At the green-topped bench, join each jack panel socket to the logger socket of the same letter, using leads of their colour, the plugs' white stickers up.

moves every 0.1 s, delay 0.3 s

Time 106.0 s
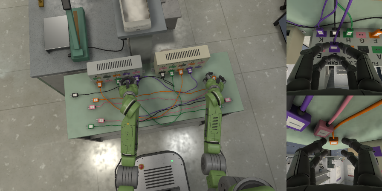C576 R606780352529568567408500539037t518474646i518527646m482526646r482474647e582744233 L480755338488569572401500483018t519516647i518482647m482494646r482504646e485737220

Rt500504500i500496500m500495500r500505500
Rt500504500i500496500m500495500r500505500
Rt500504500i500496500m500495500r500505500
Rt500504500i500496500m500495500r500505500
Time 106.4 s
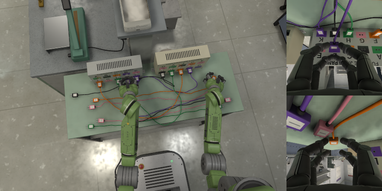C576 R606780352529568567408500539027t518479646i518522646m482520646r482480647e582744233 L480755338488569572401500483018t519516647i518482647m482494646r482504646e485737220

Rt500499500i500501500m500495500r500505500
Rt500499500i500501500m500495500r500506500
Rm500495500r500506500
Rm500495500r500506500
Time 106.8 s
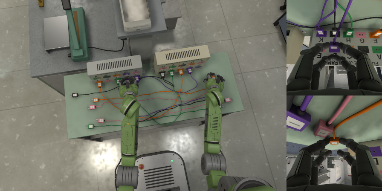C576 R606780352529568567408500539021t518482647i518519647m482514647r482486647e582744233 L480755338488569572401500483018t519516647i518482647m482494646r482504646e485737220

Rm500495500r500506500
Rm500495500
Rt500505499i500492498m500493497r500507497
Rt500515495i500479492m500481490r500520489
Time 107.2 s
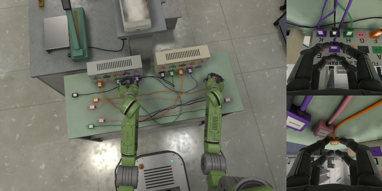C576 R606780352529568567408500539023t518481647i518520647m482510647r482492647e582744233 L480755338488569572401500483018t519516647i518482647m482494646r482504646e485737220

R500498499t500519492i500473488m500475485r500526484
R500488499t500518492
R498476499t500519492i500474488m500475485r500526484
R492463499500497500500i500473488m500474485
R485455498500494500500t500519491i500472487m500474484r500527483
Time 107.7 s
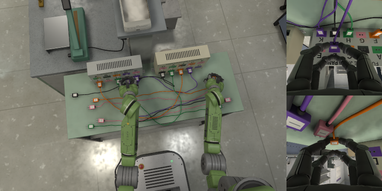C576 R606780352529568567408500539018t518484646i518517646m482506646r482496646e582744233 L480755338488569572401500483018t519516647i518482647m482494646r482504646e485737220

R475456497500491500500t500521491i500470486m500472483r500529482
R467462498500488500500t500523489i500467483m500469480r500532479
R459471498500486500500t500524488i500466482m500468479r500533478
R454482498500484500500
